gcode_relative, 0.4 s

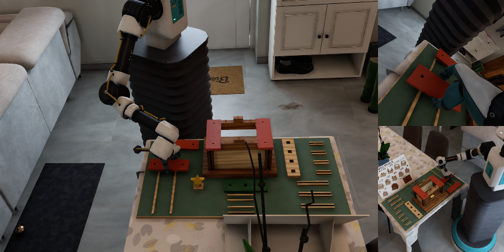R 256 -423 43, 0 0 -100, -46 89 0, 53, tips 15 12 124, 23 80 125, 6 80 125, -10 40 60, -21 39 55. Base. Camera 1051 -1265 1254, -47 59 -66, 83 55 -9

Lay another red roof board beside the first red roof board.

G91 G1 X-0.8 Y0.0 Z13.4 A0.0 B0.0 C0.0 S38.3
M100 (ring) 0.1 0.8 -1.5
M100 (little) -0.4 1.1 -2.0
